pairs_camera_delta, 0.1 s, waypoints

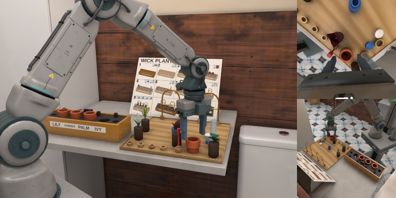R 150 115 940, 2 96 26, 86 -15 48, 66. Camera 427, -2 -97 -25

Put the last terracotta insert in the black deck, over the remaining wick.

position x=+0 y=+13 z=+3 rotation rx=-0.2 ry=+0.6 rz=+0.3
